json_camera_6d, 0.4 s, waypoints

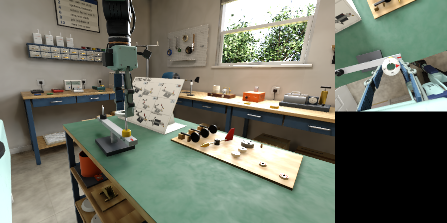R -138 -12 515, 0 97 25, 62 19 -76, 58. Base. Camera 294, 2 -97 -23
{"arm": {"position": [-0.138, -0.012, 0.515], "rotation": [0.781, -0.156, 0.604, 0.624, 0.195, -0.757], "gripper": 0.058}, "base": [0.000, 0.000, 0.000]}

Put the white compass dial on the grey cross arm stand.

{"arm": {"position": [-0.137, 0.017, 0.527], "rotation": [0.781, -0.156, 0.604, 0.624, 0.195, -0.757], "gripper": 0.048}, "base": [0.000, 0.000, 0.000]}
